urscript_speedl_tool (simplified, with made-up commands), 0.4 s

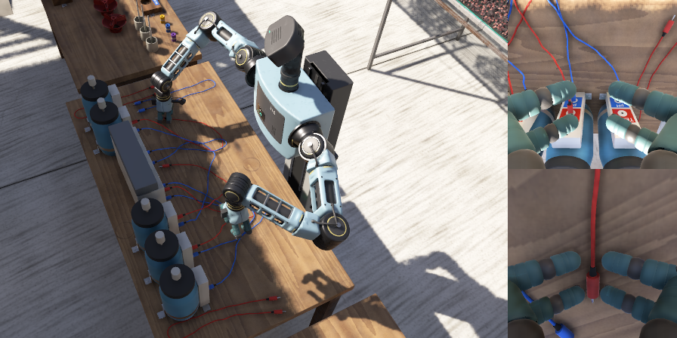R -306 1621 1474, 0 100 0, -1 0 -100, 16, tips 19 -17 107, 19 15 106, -19 15 106, -19 -15 106. L 7 1384 800, 0 100 0, 45 0 -89, 26, tips 19 21 109, 19 -21 109, -19 -21 109, -19 21 109. Base. Camera 1626, 4 80 60, 100 -5 0

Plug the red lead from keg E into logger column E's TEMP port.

right: speedl(in_tool([0.000, 0.000, 0.021, -0.01, -0.01, 0.02]), a=5)
right: rq_move(206)
right: set_thumb([0.000, -0.015, 0.012])
right: set_index([0.000, 0.025, 0.018])
right: set_middle([0.000, 0.025, 0.018])
right: set_ring([0.000, -0.025, 0.018])
left: speedl(in_tool([0.000, 0.000, 0.000, 0.00, 0.00, 0.00]), a=5)
left: rq_move(196)
left: set_thumb([0.000, 0.000, 0.000])
left: set_index([0.000, 0.000, 0.000])
left: set_middle([0.000, 0.000, 0.000])
left: set_ring([0.000, 0.000, 0.000])
set_base([0.000, 0.000, 0.000])
